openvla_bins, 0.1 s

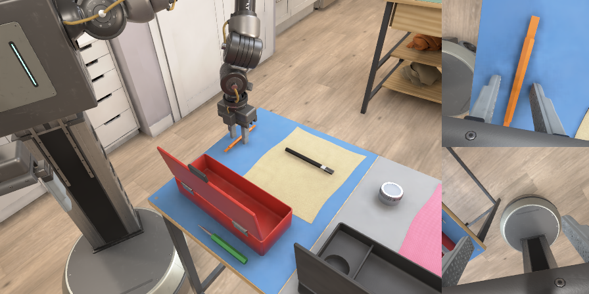R -299 108 475, 11 73 67, -91 35 -23, 110. L 56 -31 961, 11 73 68, 74 39 -55, 37. Base. Camera 1444, -11 -73 -67

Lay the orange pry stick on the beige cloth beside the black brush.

128 128 128 128 128 128 255 128 128 128 128 128 128 1 128 128 128
